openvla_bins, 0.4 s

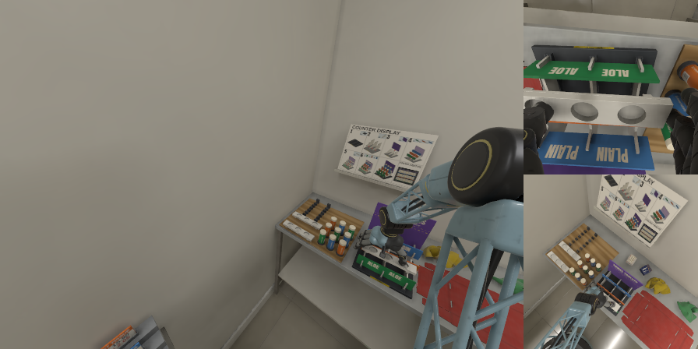R 560 364 826, 23 74 64, -76 -27 59, 142, tips 0 -85 176, 30 95 176, 0 80 179, -30 95 176. Base. Camera 854, 0 -89 -46

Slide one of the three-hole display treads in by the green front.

133 145 141 128 127 127 213 128 128 127 128 128 128 128 129 128 128 128 128 128 128 128
